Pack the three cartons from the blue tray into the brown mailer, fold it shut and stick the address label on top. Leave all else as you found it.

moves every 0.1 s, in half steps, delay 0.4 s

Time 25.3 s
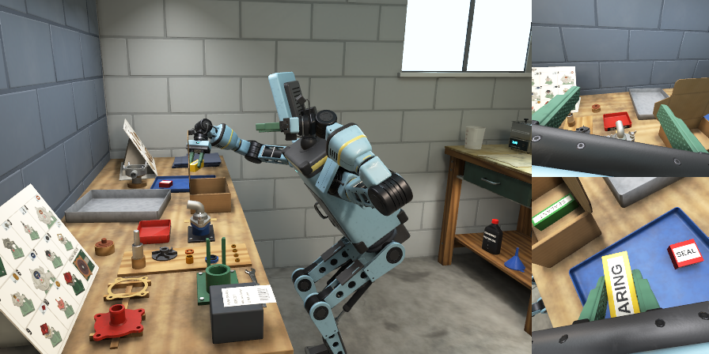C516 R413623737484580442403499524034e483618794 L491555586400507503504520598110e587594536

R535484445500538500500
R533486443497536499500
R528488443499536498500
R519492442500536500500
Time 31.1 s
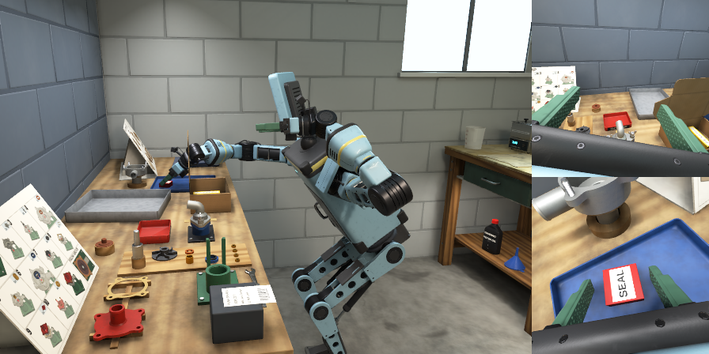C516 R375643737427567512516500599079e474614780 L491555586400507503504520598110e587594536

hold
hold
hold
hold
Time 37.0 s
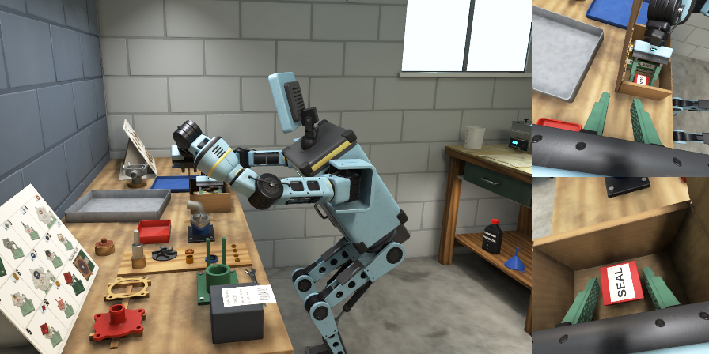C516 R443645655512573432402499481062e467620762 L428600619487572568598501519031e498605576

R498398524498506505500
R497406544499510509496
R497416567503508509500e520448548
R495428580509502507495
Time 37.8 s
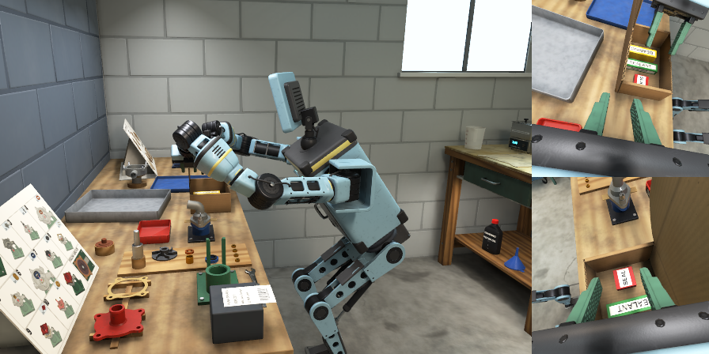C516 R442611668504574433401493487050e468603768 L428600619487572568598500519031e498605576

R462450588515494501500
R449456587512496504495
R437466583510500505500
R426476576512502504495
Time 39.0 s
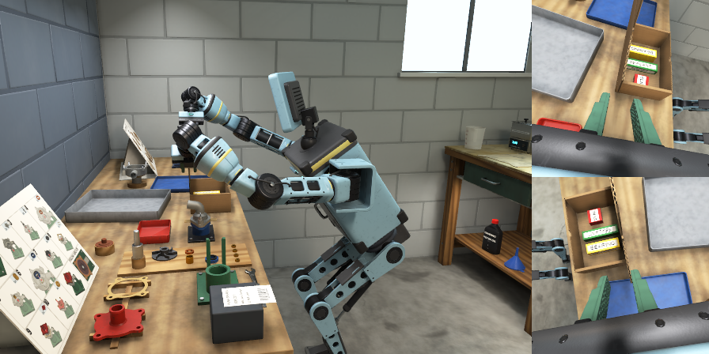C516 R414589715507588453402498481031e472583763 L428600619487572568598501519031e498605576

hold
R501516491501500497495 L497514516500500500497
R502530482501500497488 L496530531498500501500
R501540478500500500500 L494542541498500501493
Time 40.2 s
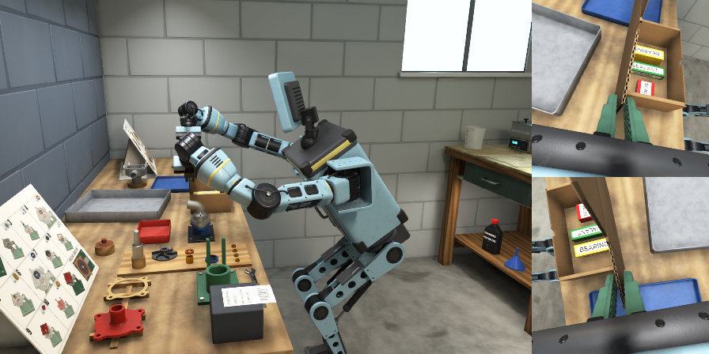C516 R412605708508589454402499481012e469592764 L426613632486573567598501519012e497614578

hold
hold
R500500500500502500500e504492505 L503500501500498500500
R504500501500516500500e509496524 L507500502500486500500
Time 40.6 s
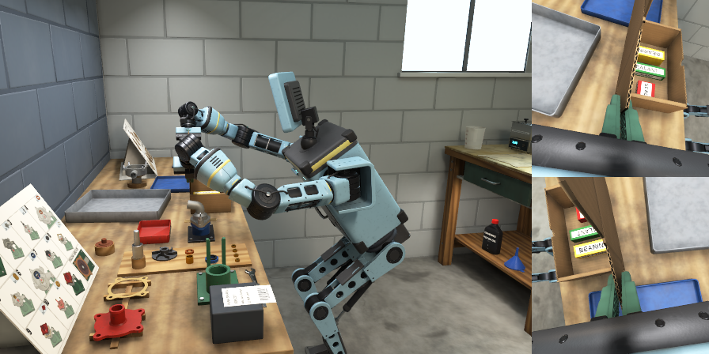C516 R412605708508589454402499481003e469592765 L426613632486573567598501519002e497614578

R511500500500530500500 L511500502500472500500e514526476
R513500500500536500500 L514500503500464500500
R513500500499536498500 L515500505499464498500
R510500498499536498500 L515500507499464498500
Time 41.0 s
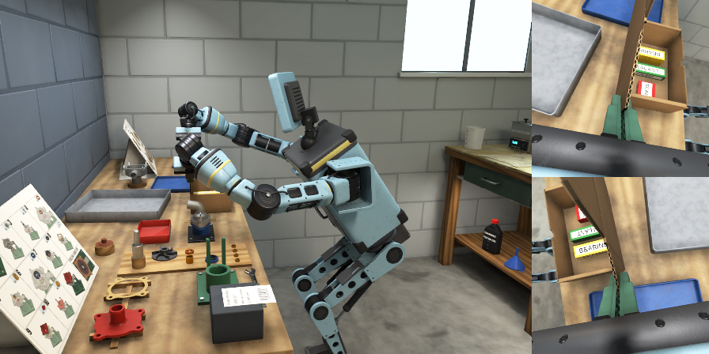C516 R413605708507589454401499483002e469592765 L426613632485573567598501521002e497615578

R512500498500536500500 L514500508499464498500
R512500498500536500500 L514502508499464498500
R511500496500536500500 L512502509499464498500
R509500497499536498500 L510500511499464498500
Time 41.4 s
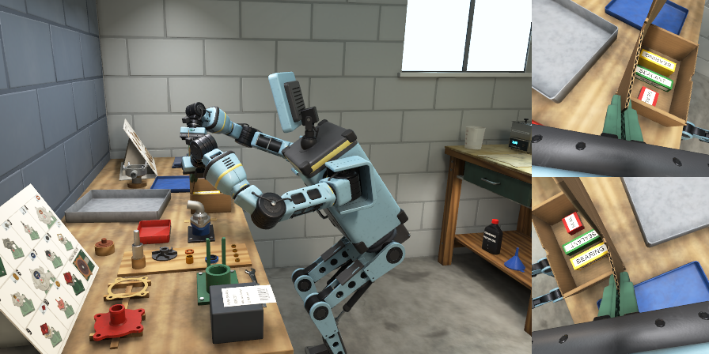C516 R415605708494588454400498510002e472593774 L429613633467572561589501546002e501620572

R511500496499536498500 L510500511499464498500
R511500494500536500500 L510502511499464498500
R511500494500536500500 L509502512499464498500
R510500492499536498500 L507502512499464496500
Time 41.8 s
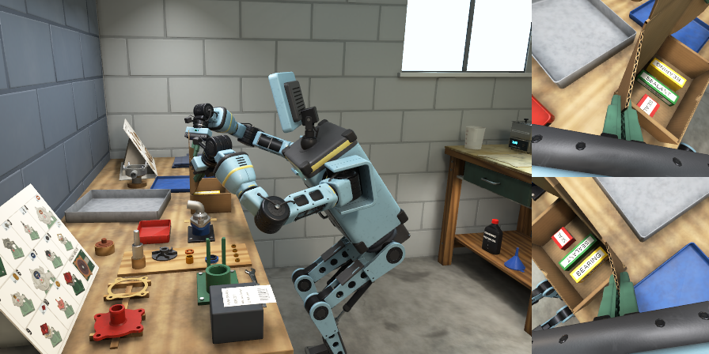C516 R417605707481588457407498536002e475593779 L432613635451572550573502568002e504622568

R508500493499534498500 L507502512499464496500
R507500491500534500500 L507502512499464496500
R507500491500536500500e502480493 L505502513499464496500
R507500491500536500500 L505502513499464496500
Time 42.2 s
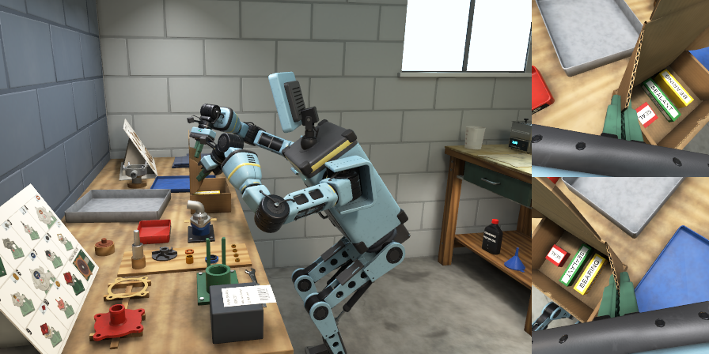C516 R419605706470588463420498560002e477592782 L434613638439571535552502585002e504621568

R507500491500536500500 L505502513499464498500
R507502489500536500500 L503504514499464498500e480474533
R507502489500536500500 L504504516499464498500e482462532
R509504490499534504500 L504506516501466502500e486458526
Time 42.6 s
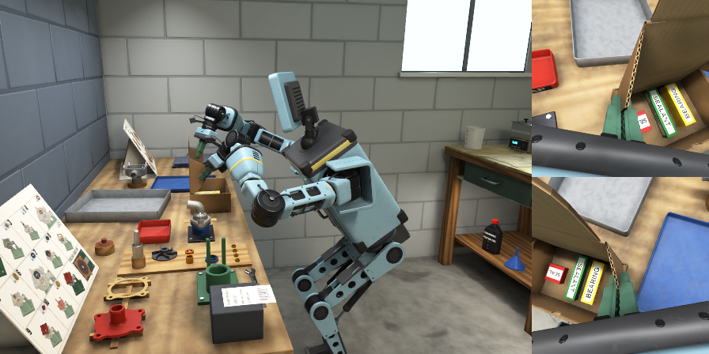C516 R421605705461588472440499580002e478589781 L435612641432571518527502596002e500618572

R511504490496534508500 L504508516500466506500e489458523
R516508490496530512500 L506510515500468511500e490464525
R519510493494526517500 L509512514499472515500e493468522
R522514496492520524500 L512518510498480524500e499472509
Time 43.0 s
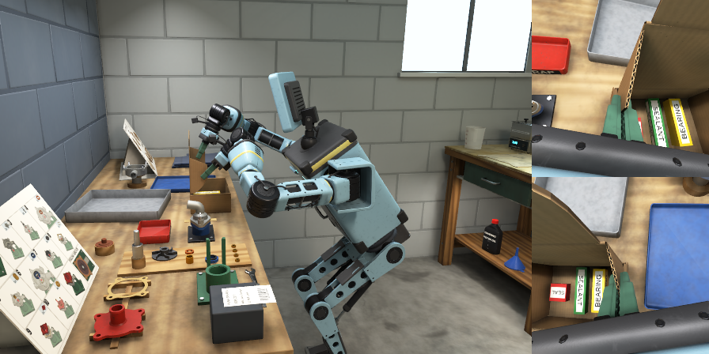C516 R422605703454587483463499593002e477586778 L436612644428569499500501600002e496612579

R523518500492512531500 L514520508496488529500e502480499
R524522502493504532500 L514522503494494530500e503484497
R523524504495500532500 L514524503494498530500e504480494
R523526504495500532500 L511524502494500530500e503478503
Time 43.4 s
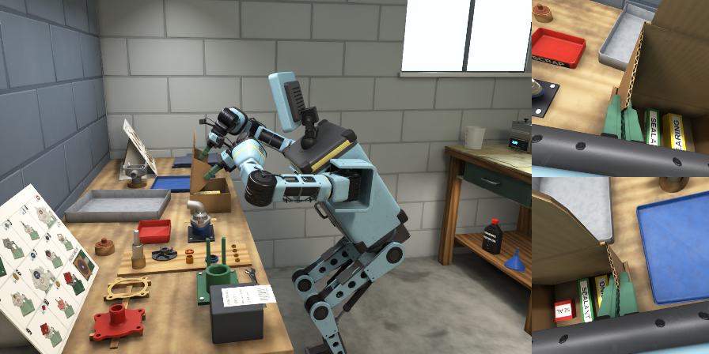C516 R426606701440580491485500599002e477584778 L438614647421559482477500597002e494604584

R521524505494500530500 L511524502493500528500e500482506
R514516503495500517500 L507514502497500514500e499488509
L503506501e499500503
R500504500 Le500500500
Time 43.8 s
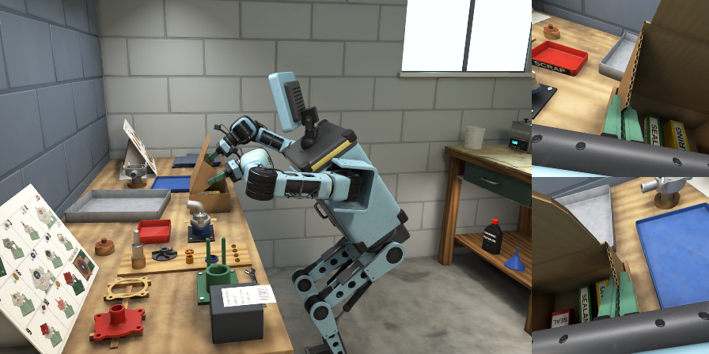C516 R431610702421560489488502599002e479588783 L441619648409535477475498597002e495600583

hold
hold
hold
hold
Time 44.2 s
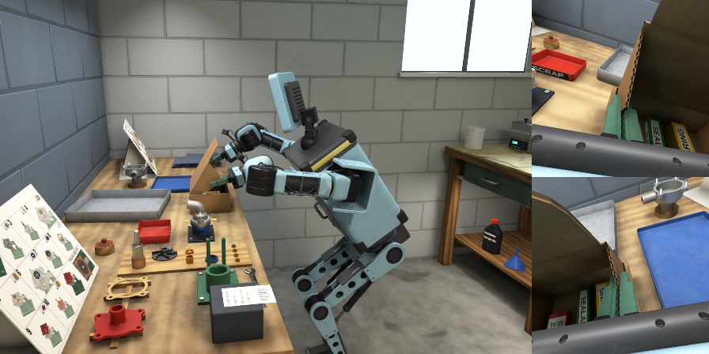C516 R433612702415551488488503599002e480591786 L442621648406524477476497597002e495598584

hold
hold
hold
R500500500500500500500
hold
hold
L500504500
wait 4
R500500500500500500520
hold
hold
hold
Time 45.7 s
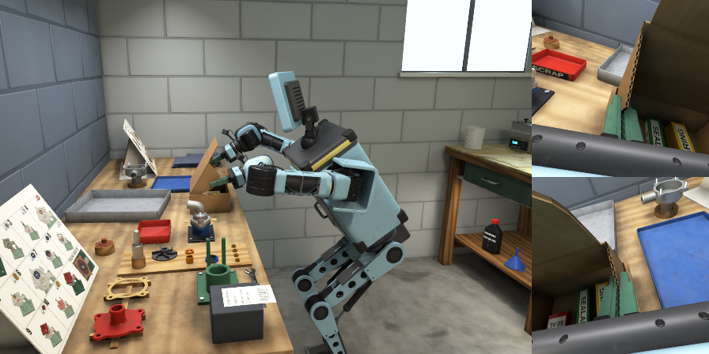C516 R433612702415551488488503599002e480591786 L442621648406524477476497597002e495598584

R504498501
R525488504499496498500
R543474508501490496500 L500504500499500498500
R546466515502482493500
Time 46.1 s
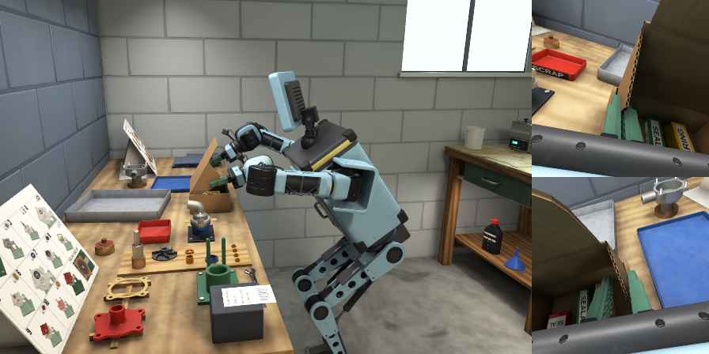C516 R433612702415551488488503599022e480591786 L442621648406525477476497597002e495598584

R535464521504474492500
R514466527503470490500
R498472529502466489500
R491476527502464489500
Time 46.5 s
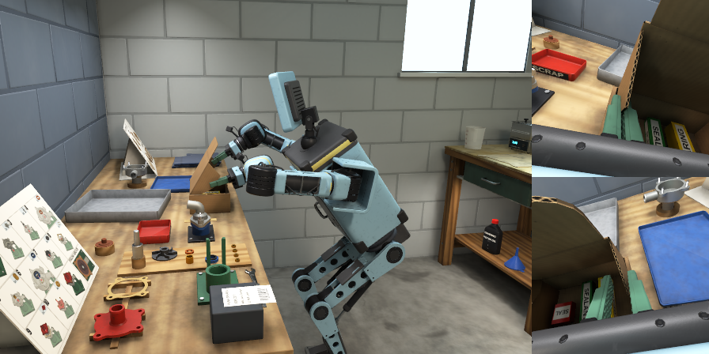C516 R440609703416552484483503598022e482589788 L442621648406525477476497597002e495598584

R487476524504464488503
R485476518504466488500e523506521
R486476514502466489500e515500512
R483478506503464490500
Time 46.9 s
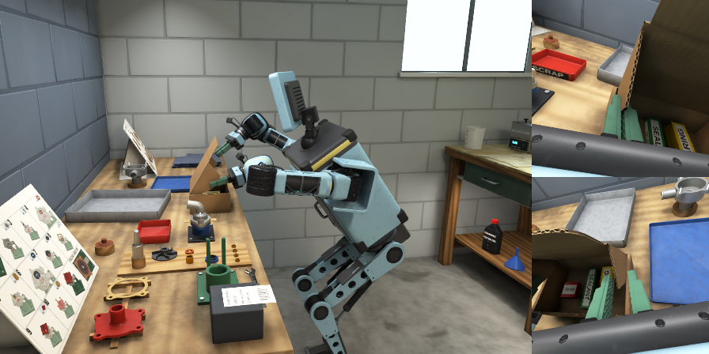C516 R442602709427559467460502592022e492591799 L442621648406525477476497597002e495598584

R478478499505464490506
R476478492504466488500
R476478487504466488505
R474480482505464490500
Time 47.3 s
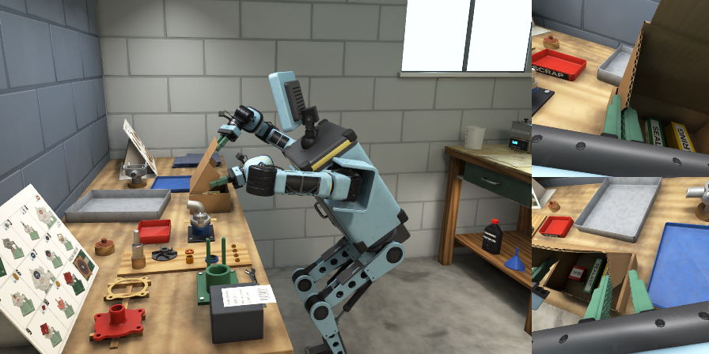C516 R440597713443566451438505579025e497593805 L442621648406525477476497597002e495598584

R471480479505464490504
R471480479505466490500
R471478479504466488505
R473480478502466489500
